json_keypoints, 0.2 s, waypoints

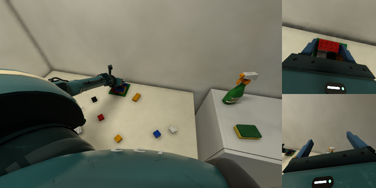R 456 -237 1380, 89 45 -7, 45 -84 30, 110. L 573 552 785, 67 24 -70, 33 -94 0, 77. Base. Head 33 48. Camera 95 43 1401, 56 37 -74, 55 -84 0
{"right": {"points": [349.7, -291.2, 1388.2, 426.9, -182.2, 1360.3, 485.7, -291.4, 1399.5]}, "left": {"points": [492.1, 523.9, 869.8, 588.8, 506.6, 785.6, 556.6, 597.6, 785.3]}, "base": [0.0, 0.0, 0.000], "head": [0.577, 0.836]}

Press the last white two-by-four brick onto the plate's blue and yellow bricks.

{"right": {"points": [349.6, -291.2, 1388.0, 426.9, -182.2, 1360.1, 485.7, -291.4, 1399.3]}, "left": {"points": [490.1, 523.7, 902.1, 586.8, 507.9, 817.7, 553.1, 598.3, 817.3]}, "head": [0.578, 0.836]}
